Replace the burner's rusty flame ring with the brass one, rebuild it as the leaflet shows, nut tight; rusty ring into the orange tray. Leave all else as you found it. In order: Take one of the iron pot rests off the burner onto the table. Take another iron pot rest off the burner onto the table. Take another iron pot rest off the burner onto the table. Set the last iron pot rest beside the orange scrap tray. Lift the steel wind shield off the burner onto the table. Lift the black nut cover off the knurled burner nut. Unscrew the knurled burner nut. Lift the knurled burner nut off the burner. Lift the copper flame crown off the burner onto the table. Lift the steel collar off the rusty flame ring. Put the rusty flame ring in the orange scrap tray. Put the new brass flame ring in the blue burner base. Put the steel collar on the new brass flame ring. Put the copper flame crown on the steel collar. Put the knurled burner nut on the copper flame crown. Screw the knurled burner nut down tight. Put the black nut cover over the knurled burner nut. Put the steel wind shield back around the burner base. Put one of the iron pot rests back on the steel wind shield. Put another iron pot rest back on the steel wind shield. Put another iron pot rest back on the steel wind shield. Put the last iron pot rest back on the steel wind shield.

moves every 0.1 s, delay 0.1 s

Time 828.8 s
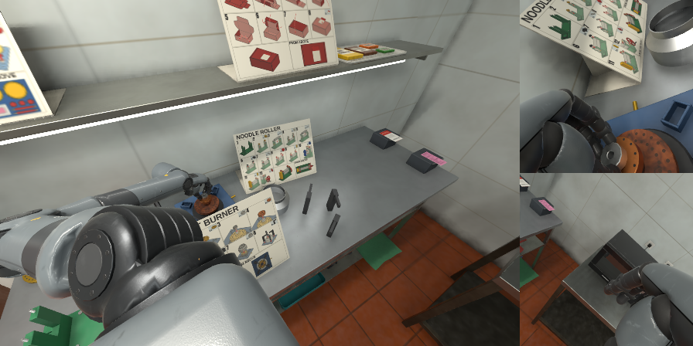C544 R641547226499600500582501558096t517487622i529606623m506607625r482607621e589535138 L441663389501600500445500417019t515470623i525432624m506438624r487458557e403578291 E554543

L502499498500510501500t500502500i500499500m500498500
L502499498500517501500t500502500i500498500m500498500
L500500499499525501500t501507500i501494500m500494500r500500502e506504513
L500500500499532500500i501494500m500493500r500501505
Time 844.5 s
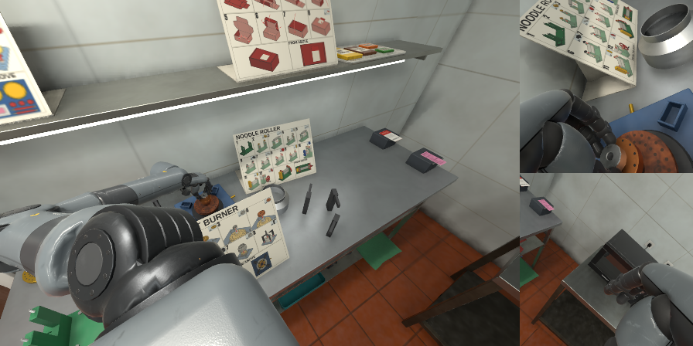C544 R641547226499600500582501558096t517487622i529606623m506607625r482607621e589535138 L441663389500600500433500426024t516473623i526430625m506434625r487458556e403578293 E554543

L499500500499534500500t501506500i500495500m500492499r500501505
L500500502499540500500m500493499r500500507
L501499503499546500500i500501500m500498500r500501506
L501499503499551500500i500503499m500501500r500501505
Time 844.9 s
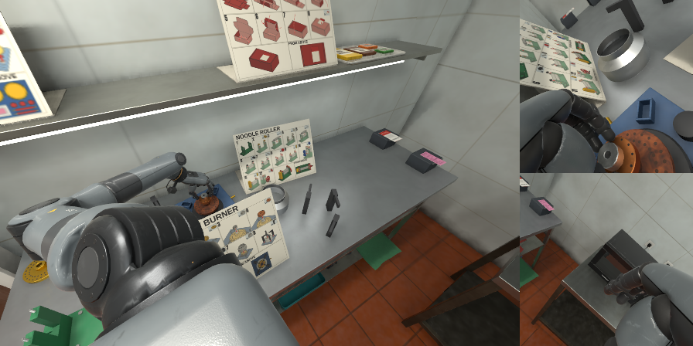C544 R641547226499600500582501558096t517487622i529606623m506607625r482607621e589535138 L441663389499600500406499467036t517478623i526425625m506426624r487459562e410583305 E554543

L500499502499552500500i500503500
L500499502499552500500
L501499502499552501500r500500501
L501499502499552501500
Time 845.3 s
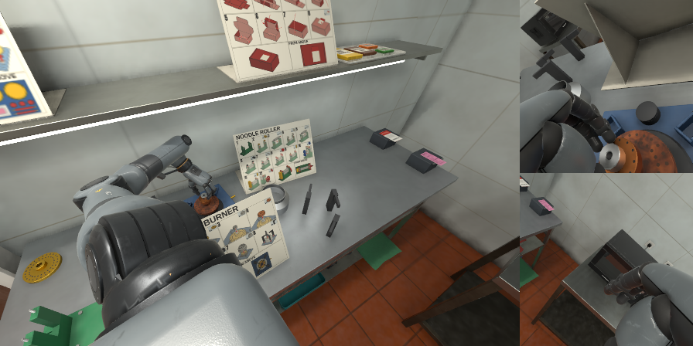C544 R641547226499600500582501558096t517487622i529606623m506607625r482607621e589535138 L441663390501600501410501544034t517478623i526428625m506428624r487460566e426584324 E554543

L500499501499552502500
L500499501500552502500
L500500501500552502500
L500499500499547502500
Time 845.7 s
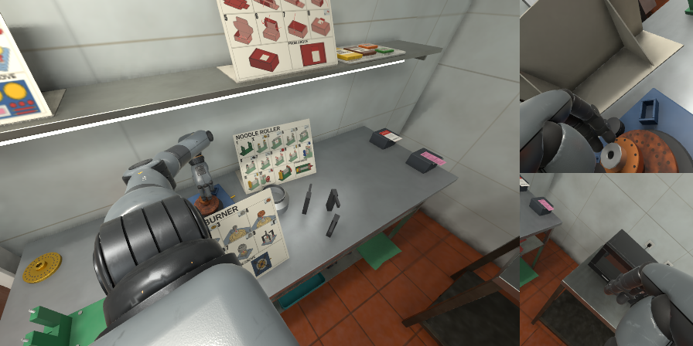C544 R641547226499600500582501558096t517487622i529606623m506607625r482607621e588535138 L442663390502600501478500598034t517479623i526428625m506428624r487460567e438584333 E554543

L500499498500533502500e497495502
L500500498500520502500
L499501498500509501500
L500500500
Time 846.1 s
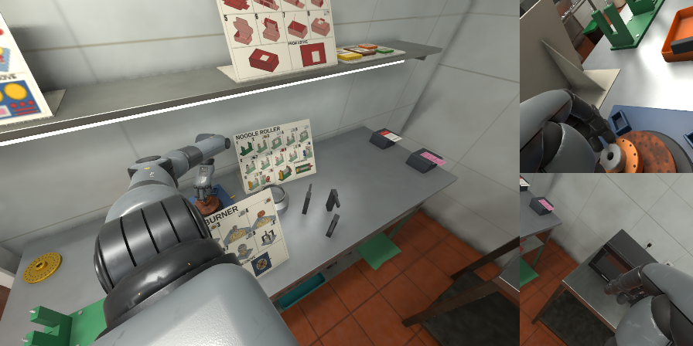C544 R641547226499600500582501558096t517487622i529606623m506607625r482607621e589535138 L442663390500600500512500599034t517479623i526428625m506428624r487460567e437583334 E554543

hold
hold
L500500500500498500500t500496500i499506499m500504500
L500501500500497500500
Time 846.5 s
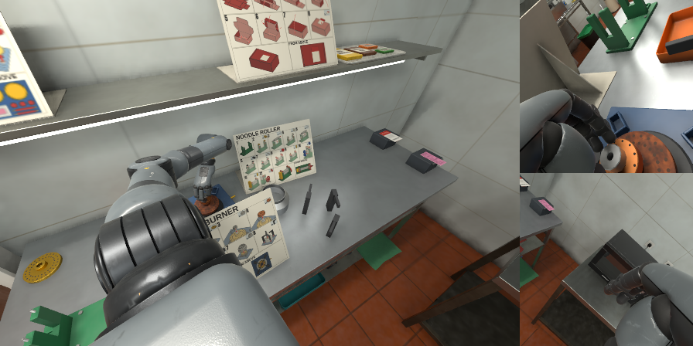C544 R641547226499600500582501558096t517487622i529606623m506607625r482607621e589535138 L442663390500600500512500599034t517478623i526428625m506428624r487460567e437583334 E554543

L500501500500497500500t500496500i499506500m500504501
L500500500500495500500t500496500i500499500m500504500
L500500500500490500500t500496500i500499500m500504500
L500500501500483500500m500505500
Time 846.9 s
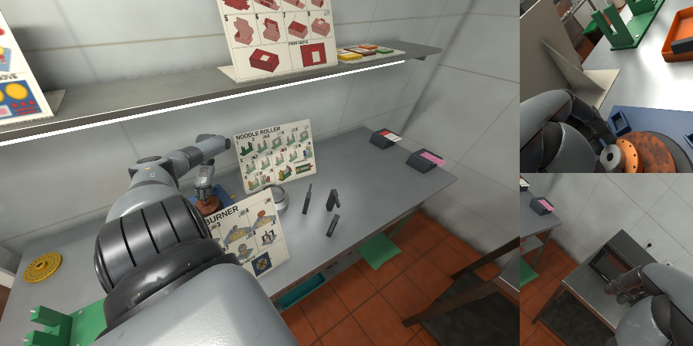C544 R641547226499600500582501558096t517487622i529606623m506607625r482607621e589535138 L442663390500600500505500600025t517474623i525431625m506433625r487460567e438583334 E554543

L499500501501469500500t500496500m500505500
L498501500501456500500t500496500m500499500
L498501499500449500500t501500500m500502499
L498500499500448500500t502489497i499506499m500507497r500500499
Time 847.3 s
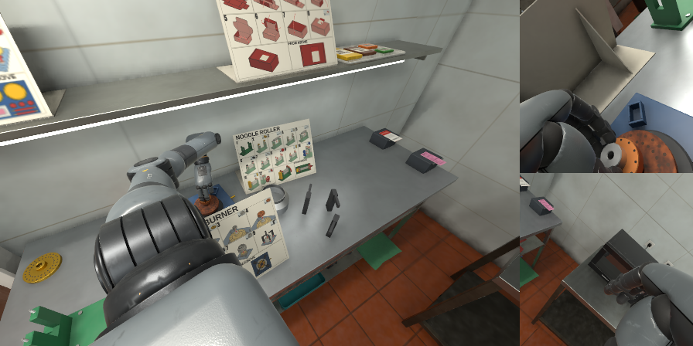C544 R641547226499600500582501558096t517487622i529606623m506607625r482607621e588535138 L442663390500600500454499589022t516471624i526430625m506435625r487460567e434584331 E554543

L498500499501448500500t504476492i499513497m500513495r500500497e461498471
L498500498501448499500t505467486i499517495m500515493
L498500497501448499500m500512495r500500497
L499500496501448499500t505468487i499517495m500512495r500500497
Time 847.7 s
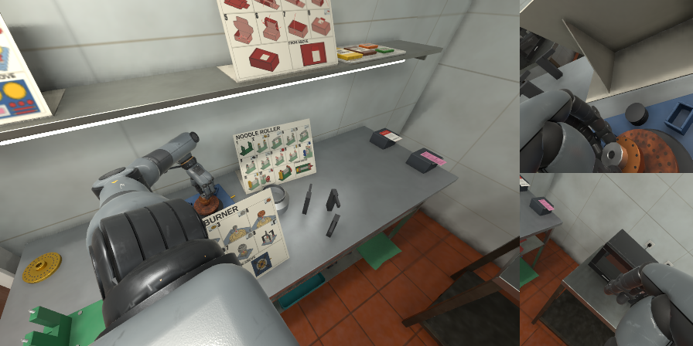C544 R641547226499600500582501558096t517487622i529606623m506607625r482607621e589535138 L442663390499600500404499529017t515469623i525432624m506440623r487460564e418583316 E554543

L500500496501448500500t506469487r500500497e466492453
L500500496501449500500r500500497e471486458
L501500496501455500500m500513494r500500497
L501500496500461499500
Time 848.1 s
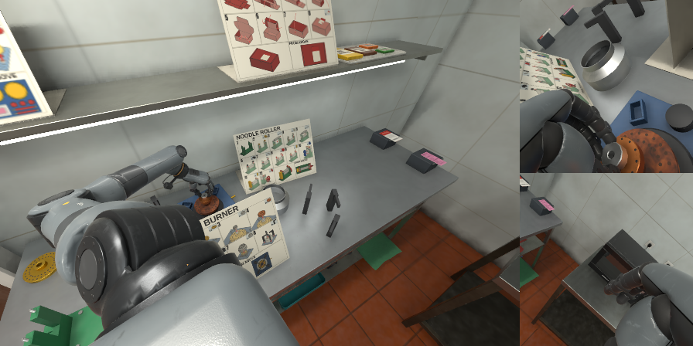C544 R641547226499600500582501558096t517487622i529606623m506607625r482607621e589535138 L441663390499600500411499454016t514468623i525432625m506439624r487460561e406579300 E554543

L502500497500466499500r500499498e490496477
L503500497501473500500
L504500497501480500500
L504500498500490499500t507470487r500499498
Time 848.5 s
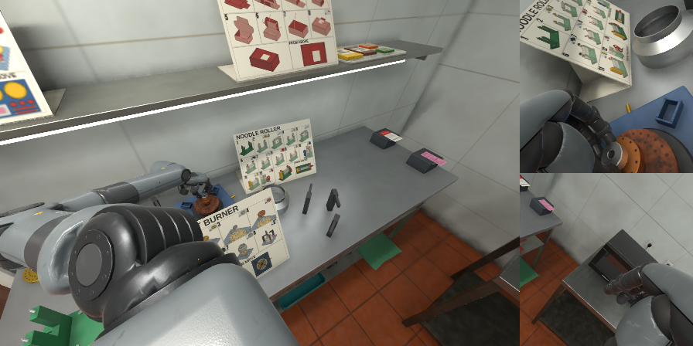C544 R641547226499600500582501558096t517487622i529606623m506607625r482607621e589535138 L441663389499600500445500417016t514468623i525432625m506440624r487459558e403578292 E554543

hold
L504500498500500500500
hold
hold
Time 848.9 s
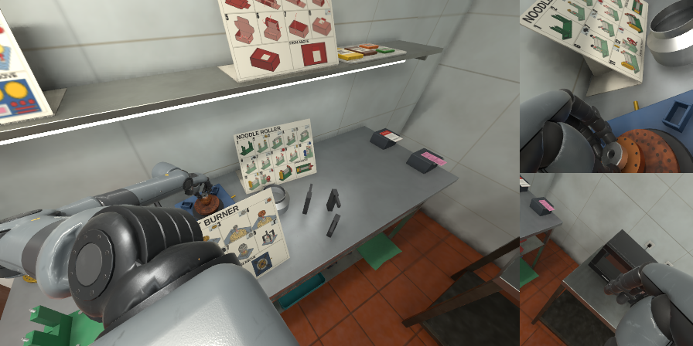C544 R641547226499600500582501558096t517487622i529606623m506607625r482607621e589535138 L441663389500600500447500415016t515468623i525432625m506440624r487458556e403579291 E554543

L503499497500502500500t505478492i499513496m500509496r500499500
L503499497500503500500t501493498i500504499m500503499r500499500
L503499497499504500500t500501500i500499500m500499500r500501500
L503499497499506500500t500501500i500499500r500501500
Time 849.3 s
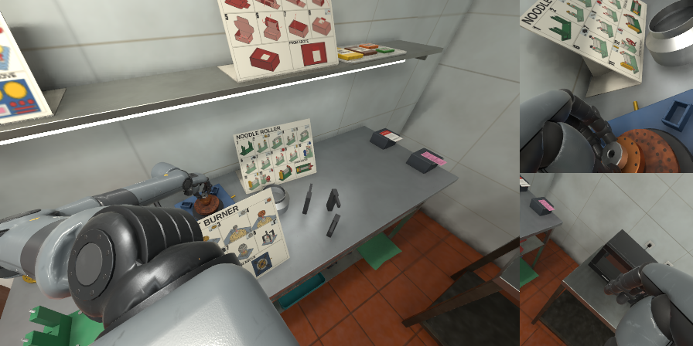C544 R641547226499600500582501558096t517487622i529606623m506607625r482607621e589535138 L441663389500600500444500417019t515470623i526431625m506439624r486458556e403578291 E554543

L502499497500510500500t500502500i500498500m500498500e501499504
L502499498500516500500t500502500i500498500m500498500e503504505
L502500498499527501500t501508500i501495500m500492500r500500502e507508512
L502500499499536501500i501494499m500491499r500501505e510506522
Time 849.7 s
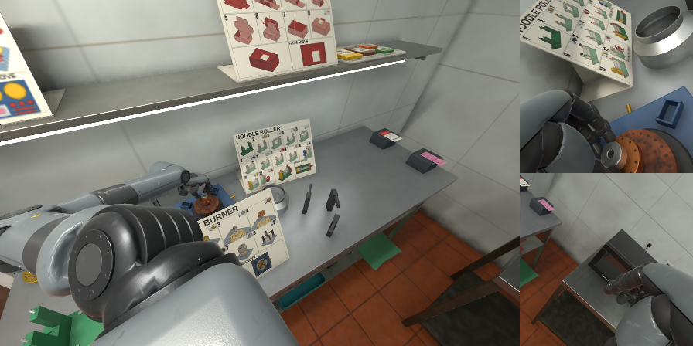C544 R641547226499600500582501558096t517487622i529606623m506607625r482607621e589535138 L440663389500600500430500429024t515472623i526428625m506436624r487458556e404579295 E554543

L502500500499541500500i500496500m500491500r500500507
L500499502499546499500t501502500i500501500m500494500r500501506
L500499503499550499500i500503500m500499500r500501505
L500499503499552500500i500505500m500502500
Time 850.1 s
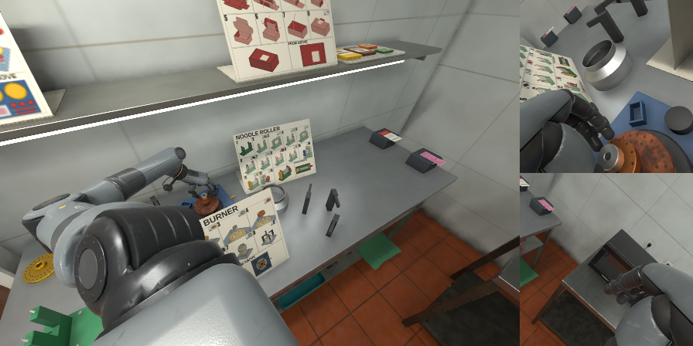C544 R641547226499600500582501558096t517487622i529606623m506607625r482607621e589535138 L441663389500600501401500486037t516478623i526424625m506426624r487459564e413583310 E554543

L500500503499552501500r500500502
L501499502499552501500
L501499501499552502500r500500501
L500499501499551502500r500500501
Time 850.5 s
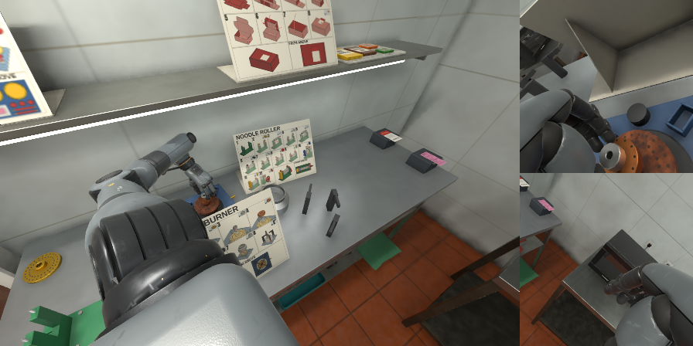C544 R641547226499600500582501558096t517487622i529606623m506607625r482607621e589535138 L442663390501600501421501561034t516478623i526428625m506428624r487460566e430584328 E554543

L500499501499551502500
L501499501500552502500
L501499500500547502500
L500500498500534501500
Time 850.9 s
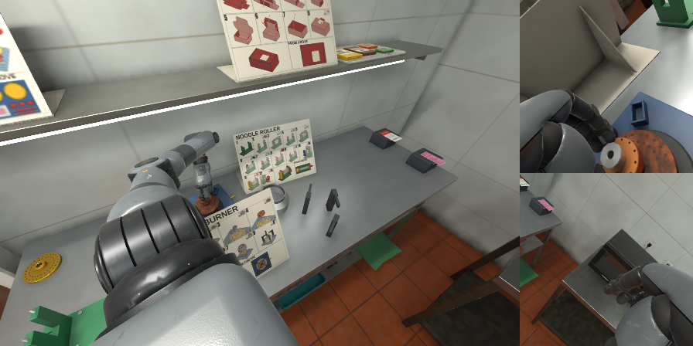C544 R641547226499600500582501558096t517487622i529606623m506607625r482607621e588535138 L442663390501600500486500599034t516478623i526428625m506428624r487460567e438584334 E554543

L499500498500520501500
L499500499500508501500e498496501
hold
hold
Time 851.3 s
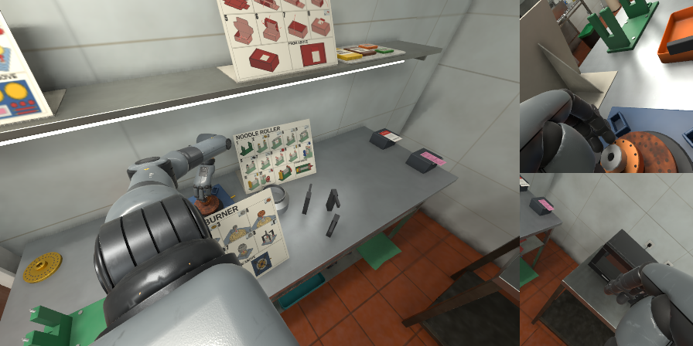C544 R641547226499600500582501558096t517487622i529606623m506607625r482607621e589535138 L442663390500600500512500599034t516478623i526428625m506428624r487460567e437583334 E554543

hold
L500501500500499500500t501497500i500505500m500504500
L500501500500498500500t501496500
L500500500500497500500i500505500m500504500
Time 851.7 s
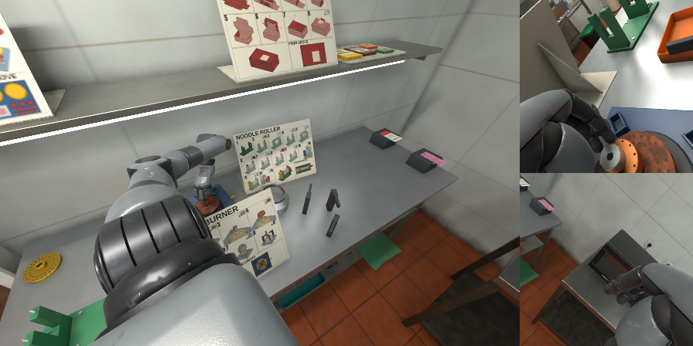C544 R641547226499600500582501558096t517487622i529606623m506607625r482607621e589535138 L442663390500600500511500599029t517476623i526431625m506431624r487460567e437583334 E554543

L500500500500495500500t500497501i500501500m500504501
L500500500500490500500t500497501m500504501
L500500501500483500500t500497500m500505500
L500500501501469500500t500495500m500503500
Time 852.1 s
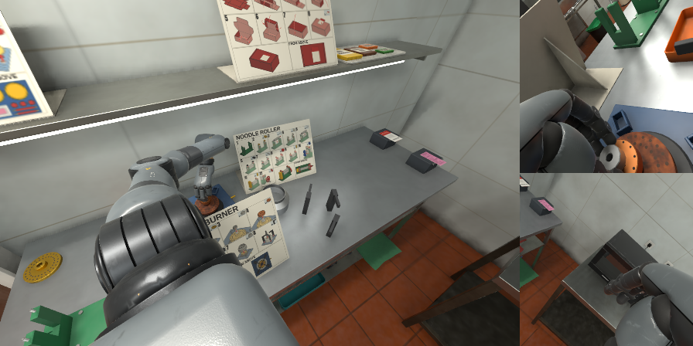C544 R641547226499600500582501558096t517487622i529606623m506607625r482607621e589535138 L442663390500600500495500600024t517473624i525431625m506435625r487460567e438584334 E554543

L499500500501455500500t500494500m500501500
L498500499501449500500t500498500
L497500499500448500500t502489496i499508498m500507497r500500499
L497500499500448499500t504476491i499514496m500513494r500500497e465499472
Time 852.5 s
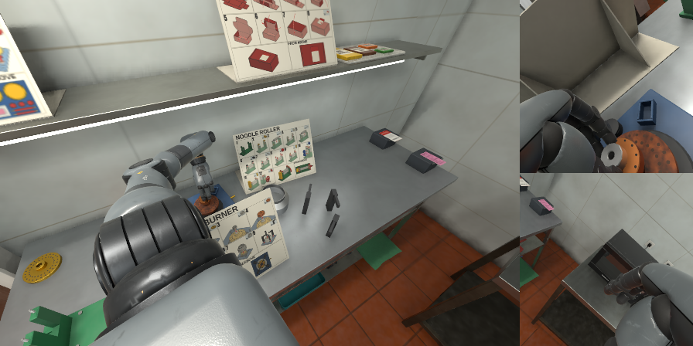C544 R641547226499600500582501558096t517487622i529606623m506607625r482607621e588535138 L442663390499600501437499578022t516471624i525431625m506435625r487460567e431584328 E554543

L498500498501448499500t505467486i499518495m500517492
L499500497501448500500i499517495r500500497
L499499496501448500500t506468487i499517495m500514494r500500497e462495454
L499499496501448499500r500500497e466491454
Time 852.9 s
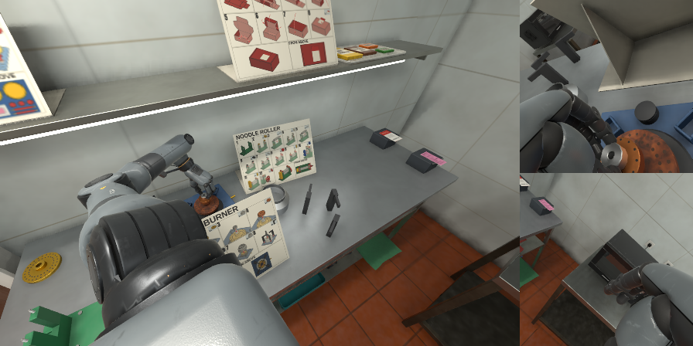C544 R641547226499600500582501558096t517487622i529606623m506607625r482607621e589535138 L442663390499600500400499500017t514469623i525433625m506439624r487460563e414583311 E554543

L500500496501449499500r500500497
L500500496501454500500
L501500496500461500500t507469486i499518494r500500497
L502500496500466500500e490495478
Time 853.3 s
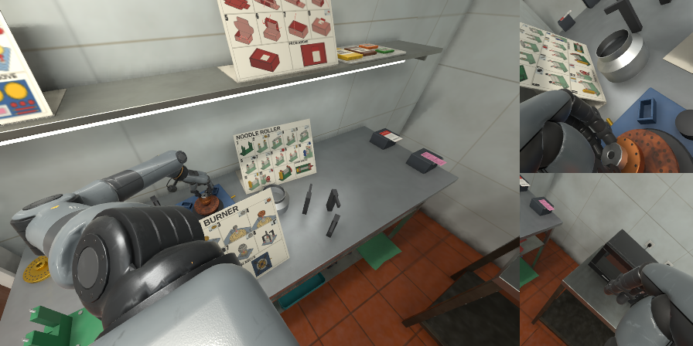C544 R641547226499600500582501558096t517487622i529606623m506607625r482607621e589535138 L441663390499600500424499435017t515469623i525433625m506439624r487460560e404577297 E554543

L503500497501473499500e495505480
L503500497501481499500t507469487r500499498
L503500498500490500500
L503500498500497500500
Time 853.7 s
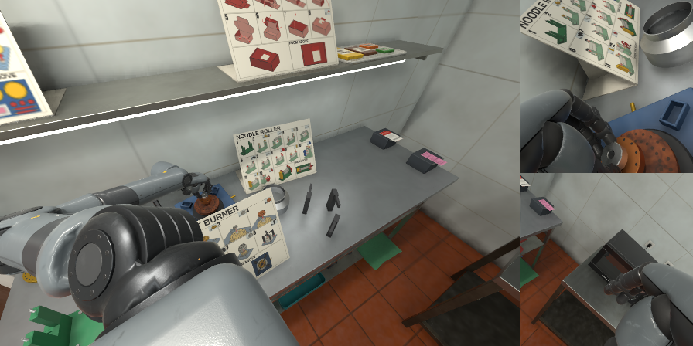C544 R641547226499600500582501558096t517487622i529606623m506607625r482607621e589535138 L441663389500600500446500416016t515469623i525433625m506439624r487459558e403579291 E554543

Lr500498499
hold
Lt505477492i499513496m500510496r500499500
L503499497500502500500t502493498i500504499m500503499r500501500
L503498497500503500500t500501500i500499500m500499500
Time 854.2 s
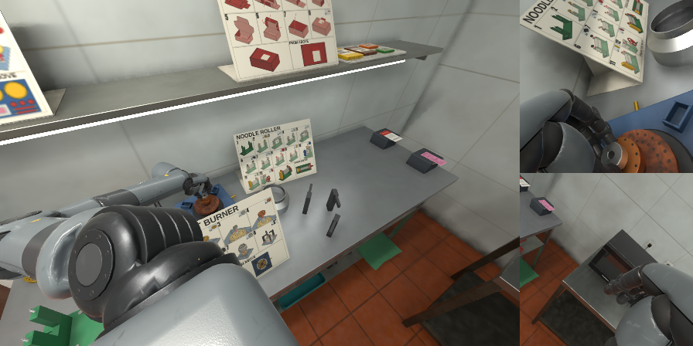C544 R641547226499600500582501558096t517487622i529606623m506607625r482607621e589535138 L441663389500600501447501415017t516469623i525432625m506439624r486457556e403579291 E554543

L503499497499504500500t500501500i500499500m500499500r500501500
L503499497499506501500t500502500i500498500m500499500
L502499497500511501500t500502500i500498500m500498500e501498505
L501500498500518500500t501507500i501494500m500493499r500501502e504505507
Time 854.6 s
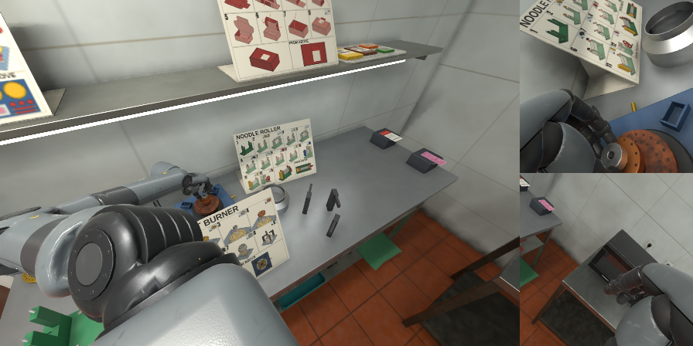C544 R641547226499600500582501558096t517487622i529606623m506607625r482607621e589535138 L441663389500600500441500420022t515472623i526430625m506436625r487459556e403578292 E554543

L501500499499527500500t501507500i501494500m500491499r500501505
L501500500499535500500t501505500i500496500m500491499r500500507e512514518
L500499502499541500500i500501500m500495500r500500507
L500500502499547500500i500503499m500500501r500500505
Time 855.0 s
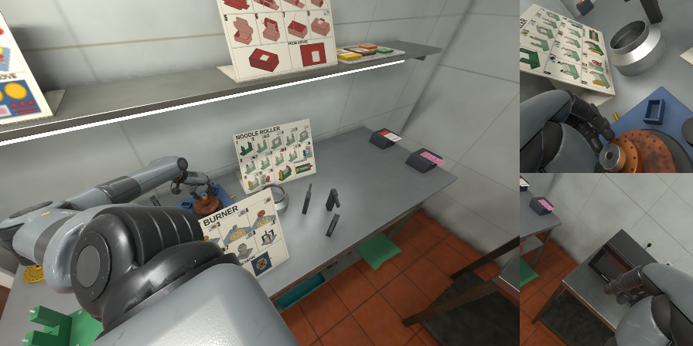C544 R641547226499600500582501558096t517487622i529606623m506607625r482607621e589535139 L441663389500600500412500453036t516478623i526424625m506427624r487459562e408583301 E554543

L500499502499551500500i500504499m500502500r500501503
L501500502499552500500
L501499502499552500500i500501500r500500501
L500499502499552501500m500501500
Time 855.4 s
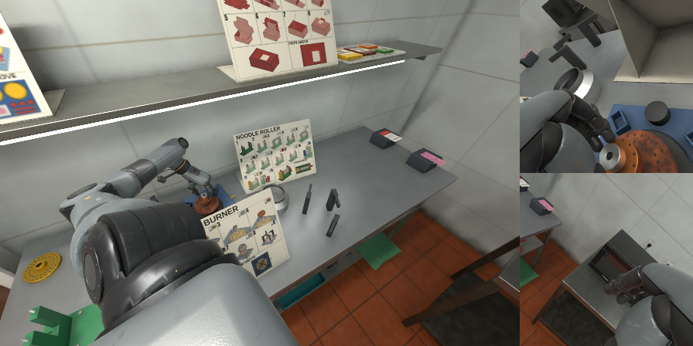C544 R641547226499600500582501558096t517487622i529606623m506607625r482607621e589535138 L442663390501600501407501537034t516478623i526428624m506428624r487460566e422585320 E554543

L500499501499552502500
L501499501499552502500
L501498501499552502500
L500499500499552502500
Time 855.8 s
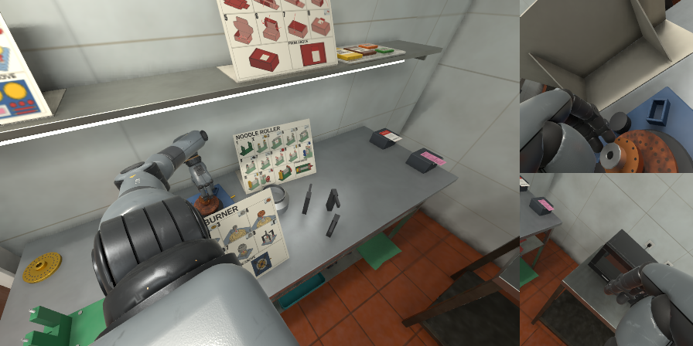C544 R641547226499600500582501558096t517487622i529606623m506607625r482607621e589535138 L442663390501600501461500592034t516478623i526428624m506429624r487460566e437584332 E554543

L500499500500545502500e505495506
L500499499500532502500
L499500497500519501500
hold
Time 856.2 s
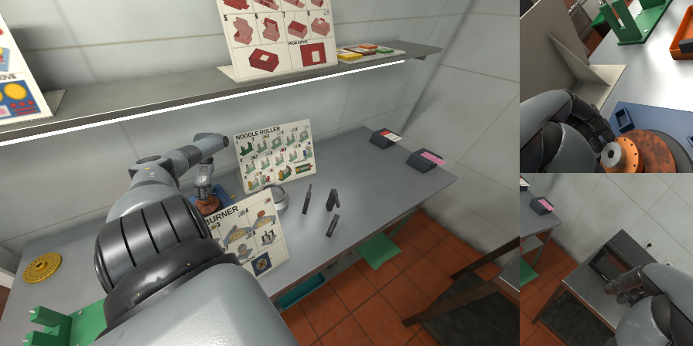C544 R641547226499600500582501558096t517487622i529606623m506607625r482607621e588535138 L442663390500600500509500600034t516478623i526428624m506429624r487460566e437583334 E554543

hold
L500500501499500501500
L500500500
L500500500500500500500
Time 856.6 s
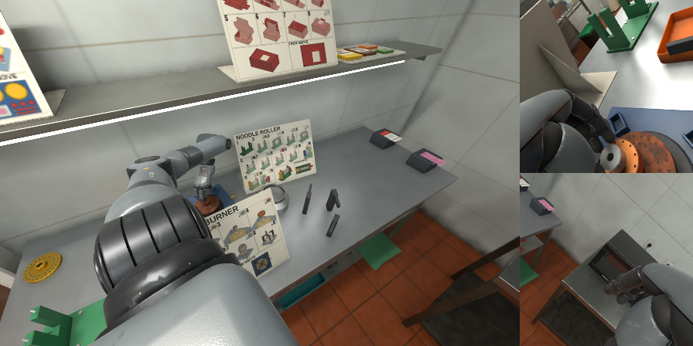C544 R641547226499600500582501558096t517487622i529606623m506607625r482607621e589535138 L442663390500600500513500599034t516478623i526428624m506429624r487460566e438583334 E554543

Lt500496500i500504500m500505500
L499500500501499500500
L499501499500497500500t500496500i500504500
L500501500500496500500t500496500i500504500m500505500
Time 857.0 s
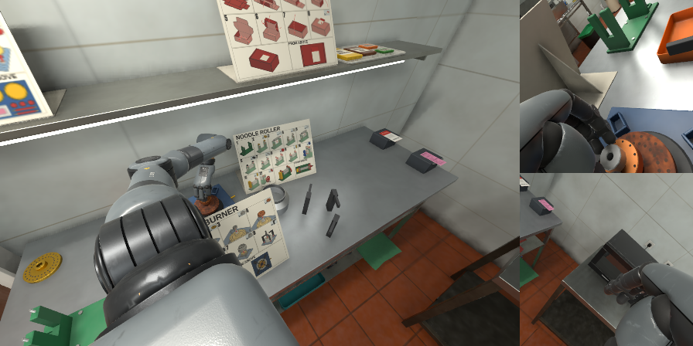C544 R641547226499600500582501558096t517487622i529606623m506607625r482607621e589535138 L442663390500600500511500599027t516475623i526431624m506433624r487460566e437583334 E554543

L500500500500493500500t500496500i500504500m500505500
L500500500500488500500i500499500m500500501
L500500500500478500500t501497499i500502500m500502499
L499500500501463500500t502484495i499507498m500508496r500500498
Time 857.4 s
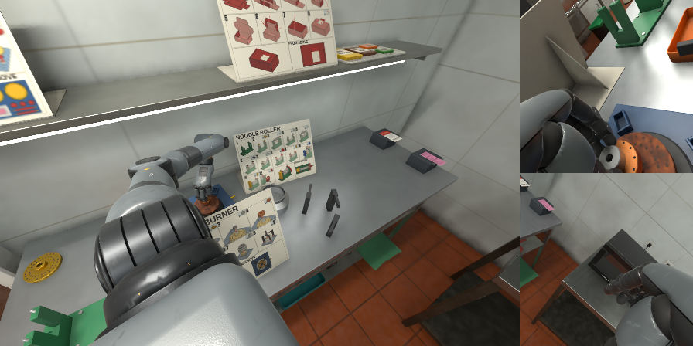C544 R641547226499600500582501558096t517487622i529606623m506607625r482607621e588535138 L442663390500600500496500600024t516473624i525432625m506434625r487460566e438584334 E554543

L499500500501452500500t504473490i499515496m500515493r500500497e486498493
L499500500501449499500t504469488i499517494m500516493
L499500499501448499500i499517494r500500497
L499500499501448500500r500500497
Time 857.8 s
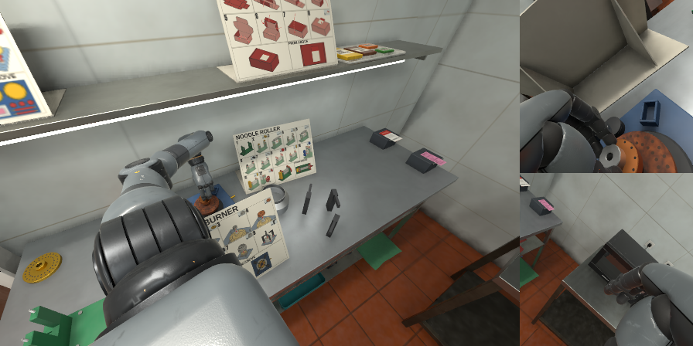C544 R641547226499600500582501558096t517487622i529606623m506607625r482607621e589535138 L442663390500600500431500572019t516470623i525434624m506436624r487460564e428583327 E554543

L499500499500449500500t505470488i499516495e461496463
L500500499501448500500r500500497
L500500499501449500500
L500500499501448500500
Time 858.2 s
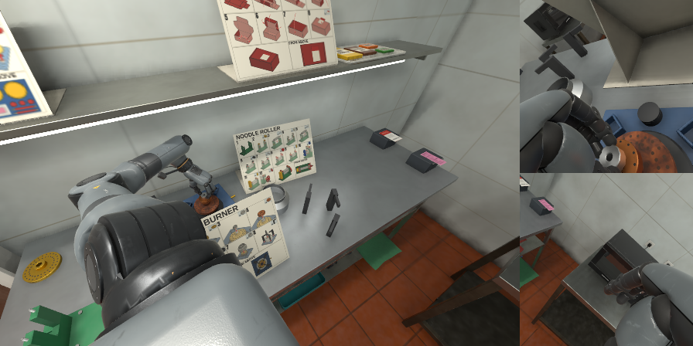C544 R641547226499600500582501558096t517487622i529606623m506607625r482607621e589535138 L441663390499600500400499501019t515471623i525434624m506436624r487460560e412581310 E554543

L500500499501452500500t506470488r500499498e475483463
L500501499502459500500
L500501499501465500500e487483482
L501501499501470500500r500499498e492496481
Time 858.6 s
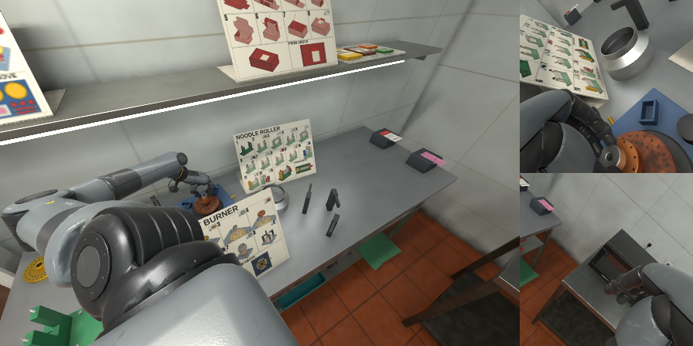C544 R641547226499600500582501558096t517487622i529606623m506607625r482607621e589535139 L441663390499600500422499437019t516470623i525434624m506436624r487459558e403574298 E554543

L501500499501476500500e497512479
L501500499501483500500
L501500500500492500500
L501500500500498500500
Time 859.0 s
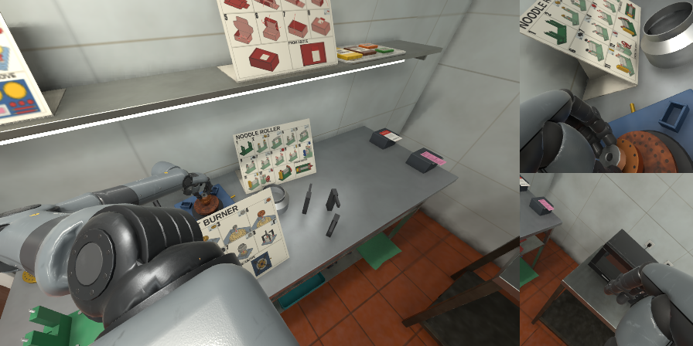C544 R641547226499600500582501558096t517487622i529606623m506607625r482607621e589535138 L441663389500600500446500416019t516470623i525434624m506436624r487458556e403578292 E554543

hold
hold
L500500499500501500500t504481494i499510497m500509496
L500499498500502500500t501497499i500502499m500502499
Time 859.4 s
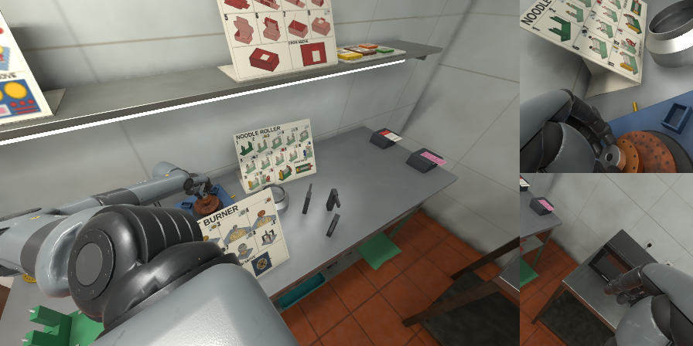C544 R641547226499600500582501558096t517487622i529606623m506607625r482607621e589535138 L441663389500600500446500416019t516470623i525434624m506436624r487458556e403578291 E554543

L500499498500504500500t500501500i500499500m500499500
L500499498500505500500t500502500i500499500m500499500e500498502
L499500498499510500500t500502500i500499500m500498500e502502503
L499500499499516500500t500502500i500498500m500498500e504506506
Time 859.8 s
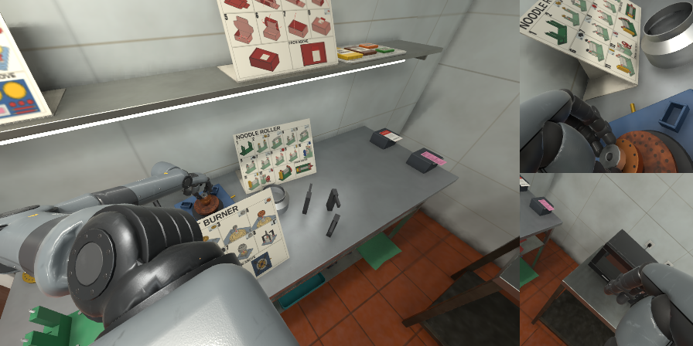C544 R641547226499600500582501558096t517487622i529606623m506607625r482607621e589535138 L441663389500600500441500420024t516472623i526431625m506434625r487458556e403578292 E554543

L499500500499525500500t500505500i500496500m500495500r500501503
L499500500499534500500i500495500m500495500r500501505e511513517
L500499501500540500500t501504501m500496500r500500506
L500500502499546500500i500501500m500499500r500501506
